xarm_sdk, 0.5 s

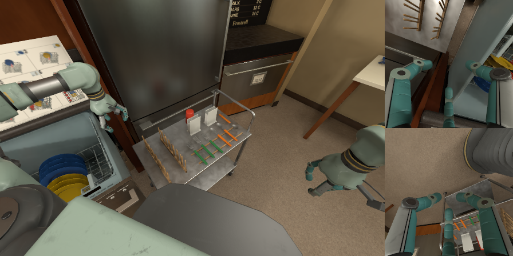R 399 -288 442, 1 0 -100, -1 100 0, 34, tips 0 -25 146, 22 12 146, -21 12 147. L 414 523 438, 7 2 -100, -95 -31 -7, 74, tips 0 45 146, 39 -22 146, -39 -23 146. Base. Head 20 48. Camera 96 25 915, 63 23 -74, 34 -94 0
right.set_servo_cartesian([399.0, -288.5, 441.7, 179.7, 0.3, -179.6])
right.set_gripper_position(202)
right.move_thumb(0.0, -25.2, 146.4)
right.move_index(21.6, 12.4, 146.4)
right.move_middle(-21.3, 12.1, 146.9)
left.set_servo_cartesian([414.3, 522.9, 437.9, -176.0, 0.1, -71.9])
left.set_gripper_position(442)
left.move_thumb(0.0, 45.2, 146.2)
left.move_index(38.8, -22.3, 146.5)
left.move_middle(-38.9, -22.6, 146.3)
base.move(0.0, 0.0, 0.0)
head.move(20.0, 47.9)

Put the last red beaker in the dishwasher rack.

right.set_servo_cartesian([404.3, -290.2, 439.0, 179.8, 0.0, -179.7])
right.set_gripper_position(204)
right.move_index(21.7, 12.7, 147.0)
right.move_middle(-21.7, 12.2, 147.0)
left.set_servo_cartesian([420.1, 521.3, 435.9, -176.2, 0.1, -72.0])
left.set_gripper_position(447)
left.move_thumb(0.0, 45.4, 146.2)
left.move_index(39.4, -22.8, 146.5)
left.move_middle(-39.1, -22.8, 146.4)
base.move(72.9, -40.4, -11.7)
